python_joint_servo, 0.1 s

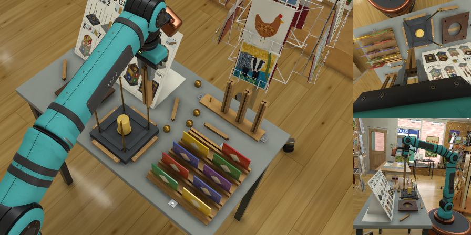R joints -10 -1 82 0 99 11, 619 98 314, 0 0 -100, 2 100 0, 21. Camera 78 -397 1172, 46 32 -83, 62 -78 4
arm.servo_j([-0.173, -0.025, 1.436, 0.000, 1.728, 0.191])
arm.gripper.move(0.021)

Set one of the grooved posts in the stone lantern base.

arm.servo_j([-0.173, -0.044, 1.555, 0.000, 1.625, 0.191])
arm.gripper.move(0.000)
